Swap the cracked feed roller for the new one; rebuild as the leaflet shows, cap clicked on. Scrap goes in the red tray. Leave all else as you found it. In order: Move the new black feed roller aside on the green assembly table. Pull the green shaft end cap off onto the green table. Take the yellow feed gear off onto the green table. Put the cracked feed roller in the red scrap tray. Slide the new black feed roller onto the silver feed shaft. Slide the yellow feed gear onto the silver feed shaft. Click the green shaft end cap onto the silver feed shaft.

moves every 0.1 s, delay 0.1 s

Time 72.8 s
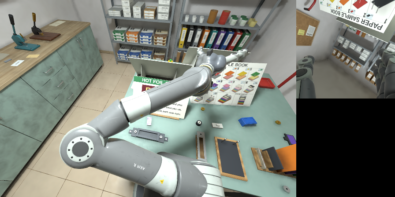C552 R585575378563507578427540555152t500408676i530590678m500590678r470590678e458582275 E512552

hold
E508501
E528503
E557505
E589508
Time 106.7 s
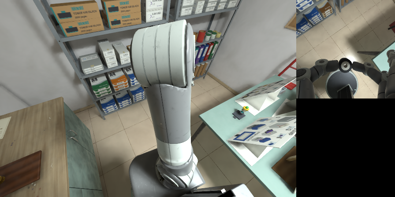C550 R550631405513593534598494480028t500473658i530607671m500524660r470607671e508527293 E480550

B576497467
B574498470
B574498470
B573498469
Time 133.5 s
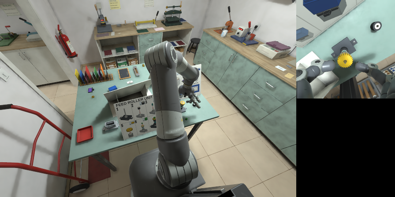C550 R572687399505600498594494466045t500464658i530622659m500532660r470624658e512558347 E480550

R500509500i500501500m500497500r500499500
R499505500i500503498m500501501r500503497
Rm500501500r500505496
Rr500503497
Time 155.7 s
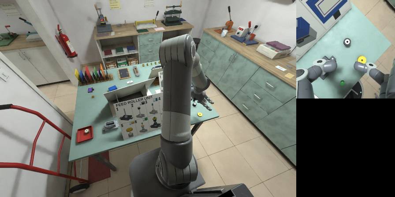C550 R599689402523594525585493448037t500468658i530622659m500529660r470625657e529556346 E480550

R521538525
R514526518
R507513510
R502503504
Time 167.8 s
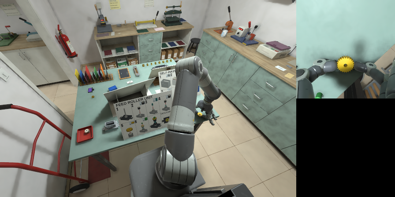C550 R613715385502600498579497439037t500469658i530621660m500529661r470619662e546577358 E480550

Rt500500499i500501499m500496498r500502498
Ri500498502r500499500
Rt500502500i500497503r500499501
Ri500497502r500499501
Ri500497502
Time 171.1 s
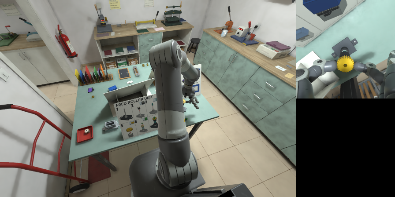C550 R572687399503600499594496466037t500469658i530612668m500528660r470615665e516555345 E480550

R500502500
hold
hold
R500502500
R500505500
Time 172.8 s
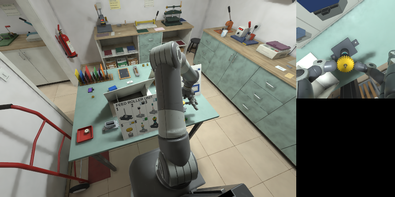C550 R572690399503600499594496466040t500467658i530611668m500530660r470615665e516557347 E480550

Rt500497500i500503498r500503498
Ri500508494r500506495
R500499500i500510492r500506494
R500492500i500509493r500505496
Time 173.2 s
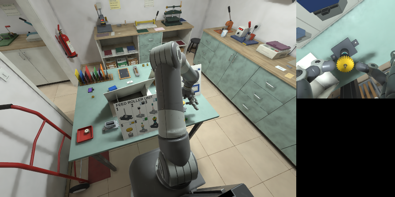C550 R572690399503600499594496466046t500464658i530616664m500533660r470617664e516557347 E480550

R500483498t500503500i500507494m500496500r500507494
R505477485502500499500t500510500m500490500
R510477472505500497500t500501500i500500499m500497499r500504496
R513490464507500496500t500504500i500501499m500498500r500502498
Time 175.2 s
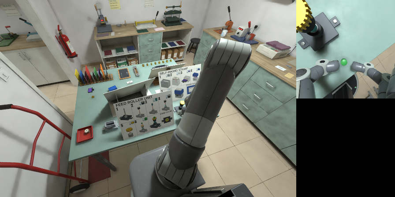C550 R581707375519596522593490463027t500474658i530624658m500524660r470624657e559547329 E480550

hold
R500505499
R500510500t500501499i500499501m500497499r500499501
R500512500t500502500i500501499m500498500r500501500
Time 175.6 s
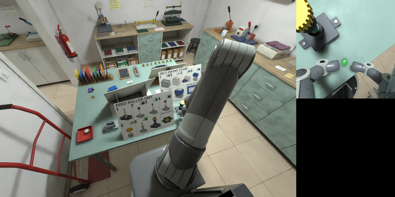C550 R581708375519596522593491463027t500474658i530624658m500524660r470624657e563549329 E480550

R500512500t500501500i500499500r500499501
R499510500t500502500i500497502m500498500r500495504
R500507500t500500501i500502498m500499500r500499501
R500504500t500501499i500502498m500498499r500497503
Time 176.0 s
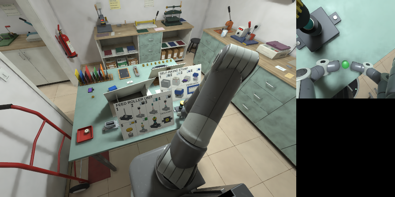C550 R581713375518596522593491463023t500475658i530620661m500522660r470623658e567552330 E480550

R500501500t500501500i500507494m500499500r500503498
Ri500505496m500500501r500502498
Rt500504501i500506495m500497501
Rt500505500m500496500
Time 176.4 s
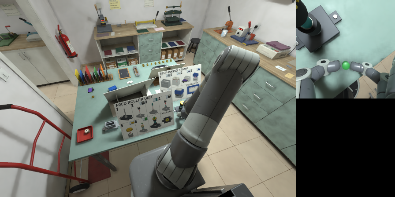C550 R581714375518596522593491463021t500476658i530622660m500520659r470624658e568553330 E480550

Rm500495500
Rt500504500m500495500
Rt500500499m500498499r500503497
Ri500497502m500498498r500501499
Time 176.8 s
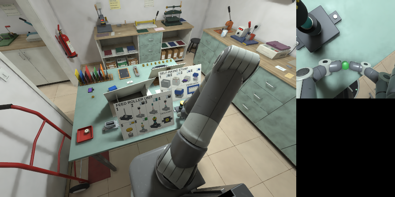C550 R581714375518596522593491463014t500480658i530624658m500517660r470621660e568553330 E480550

Ri500495504r500499501
Rt500502499i500495504m500497498r500498501
Ri500499501m500497499r500499501
hold
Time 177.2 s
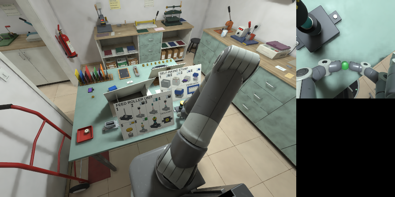C550 R581714375518596522593491463015t500479657i530615665m500517659r470618663e568553330 E480550

Ri500502498r500496503
R500498500r500498501
R500491500
R500483500i500497502r500498501
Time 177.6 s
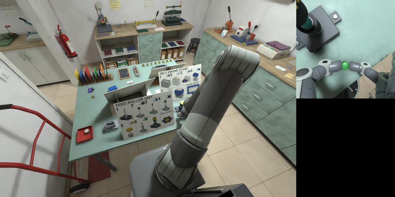C550 R581713375518596522593491463014t500480657i530616664m500517660r470615665e566552330 E480550

R499481501i500495503r500495503
R499482503
R499484503499500500500i500496502
R498485504
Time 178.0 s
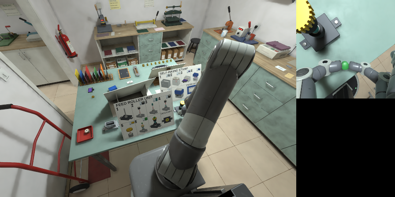C550 R581706375518596523593491463014t500480657i530612667m500517660r470612667e558546329 E480550

R497487505
R498488505
R499489504500500500500
R499489504
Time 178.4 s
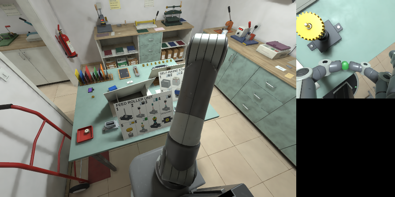C550 R580699378518596522593491464014t500480657i530610667m500517660r470611667e537543332 E480550

R499489503
R499489504
R499489504
R498483507e482495494
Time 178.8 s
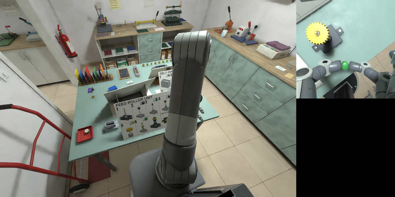C550 R580694379518596522593491464014t500480657i530610667m500517660r470611667e529542332 E480550

R496470512e477490486
R493466519e471493488
R489475529e470502501
R488489535
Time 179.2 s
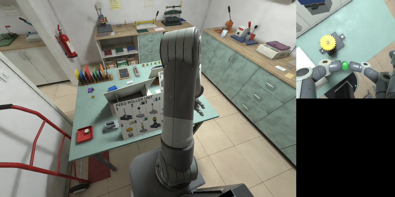C550 R577682386518596523593491463014t500480657i530610667m500517660r470611667e518540328 E480550

R489500535
R491506526
R495509513
R498510505
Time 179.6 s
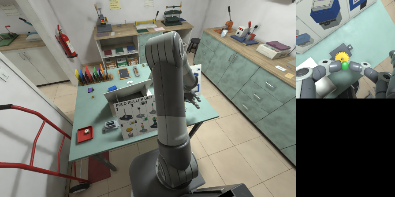C550 R573682399518596522593491463014t500480657i530610667m500517660r470611667e512546334 E480550

hold
hold
hold
hold
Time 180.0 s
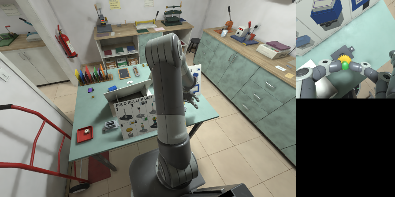C550 R572684399518596522593491464014t500480657i530610667m500517660r470611667e513546335 E480550

R501503500t500502499i500501500m500495498
R501505500t500505498i500499501m500491496r500499501
R500506500t500508496i500496503m500487493r500495504
R500506500t500509496i500492505m500486493r500493505
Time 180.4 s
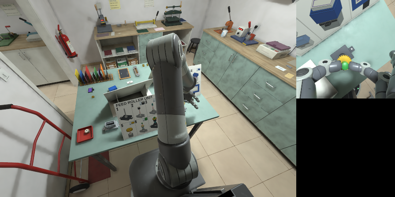C550 R573685399518596522593491464013t500480657i530611667m500516659r470611667e513547336 E480550

R500505500i500492505r500492505
R500503500i500492505r500494504
R500504500i500492504r500495503
R500505500r500496502
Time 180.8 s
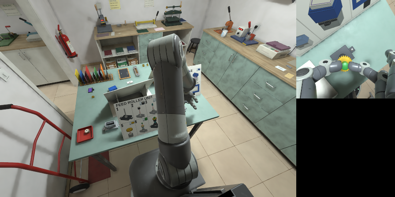C550 R573687400518596522593491463012t500480657i530601673m500515659r470603673e514547337 E480550

R500505500r500498501
R500506499i500497501r500499500
Rr500498500
hold
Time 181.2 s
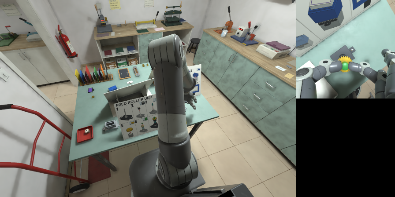C550 R573688400518596523593491463012t500481657i530595676m500515659r470599675e515548338 E480550

Rr500497501
Rr500497501
hold
R500502499
R500499499
R500498499
R499497499
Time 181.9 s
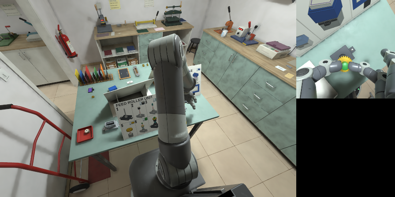C550 R573687400518596522593491463012t500480657i530595676m500515659r470595676e514547337 E480550

hold
Rt500510495
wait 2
Rt500505498m500493497
Rt500499500m500499500
Rt500498500m500501500
R500499500t500497499m500502499
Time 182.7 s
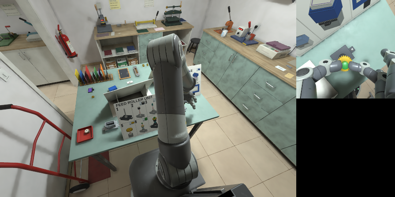C550 R572687399518596522593491464015t500479658i530595676m500517660r470595676e513547337 E480550

Rt500496499m500503499
Rt500494500i500509496m500506499r500509496
Rt500496500i500519490m500506500r500516491
Ri500520489r500517491
Ri500516489m500502501r500516490
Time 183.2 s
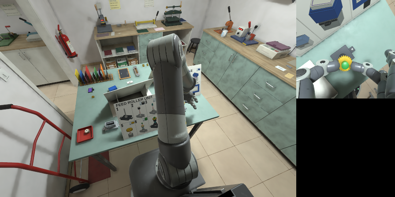C550 R572686400518596522593491464025t500474658i530611668m500523659r470608669e513547337 E480550

Ri500511491r500513491
R500497500i500505496r500512491
R500493500i500508493
R501486496t500492500i500508493m500508500r500505496
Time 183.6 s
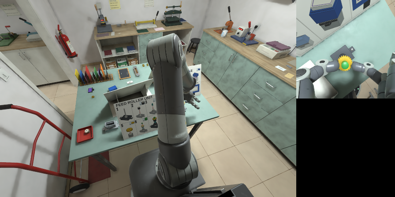C550 R573685400518596522593491463027t500474657i530618663m500524660r470623658e513546336 E480550

R503478491t500491501i500505496m500509500
R506472483i500505496
R509471476t500496500i500505496
R509473473t500498500i500502498m500502500
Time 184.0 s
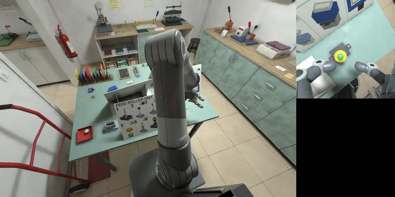C550 R575674393518596523593491464043t500466658i530623658m500532660r470625657e513539326 E480550

R509475475
R507480480
R505486487
R503492493
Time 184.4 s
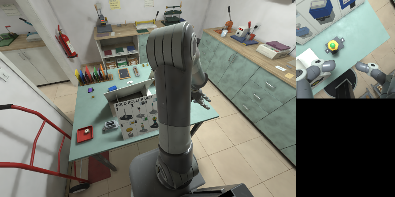C550 R578665384518596523593491464045t500465658i530624657m500533660r470625657e514533315 E480550

hold
hold
R500500500
hold
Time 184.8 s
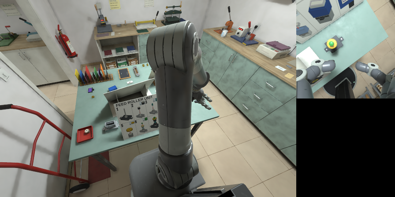C550 R578664383518596522593491464045t500465658i530624657m500533660r470625657e514532315 E480550

hold
hold
hold
hold
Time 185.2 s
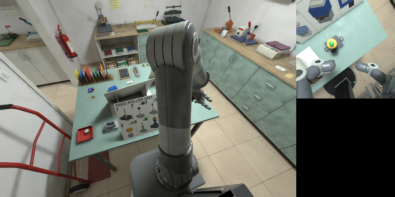C550 R578664383518596522593491464045t500465658i530624657m500533660r470625657e514532315 E480550

hold
hold
hold
hold
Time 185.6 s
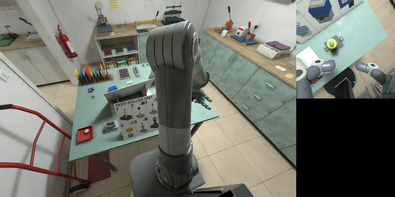C550 R578664383518596522593491464045t500465658i530624657m500533660r470625657e514532315 E480550

done
